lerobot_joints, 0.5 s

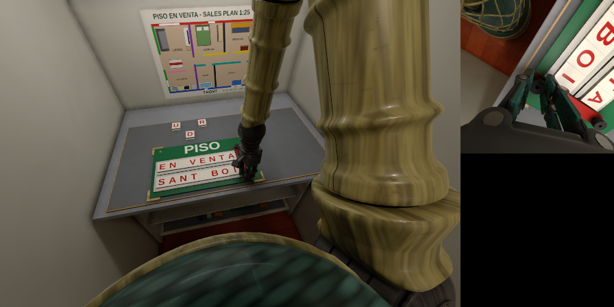R joints 145 5 -6 139 -7 -6 85, 482 -278 51, 0 -1 -100, 100 8 0, 23. Torso joints 633. Head -25 48. Camera 122 -35 650, 61 -28 -74, -42 -91 0
{"j1.pos": 145.3, "j2.pos": 4.6, "j3.pos": -6.0, "j4.pos": 138.9, "j5.pos": -6.9, "j6.pos": -6.2, "j7.pos": 84.5, "grip.pos": 21, "t1.pos": 632.9, "pan.pos": -25.0, "tilt.pos": 48.0}

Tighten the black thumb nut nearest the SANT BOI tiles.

{"j1.pos": 145.1, "j2.pos": 1.2, "j3.pos": -7.3, "j4.pos": 139.0, "j5.pos": 23.9, "j6.pos": -6.7, "j7.pos": 122.9, "grip.pos": 17, "t1.pos": 633.5, "pan.pos": -24.9, "tilt.pos": 48.0}
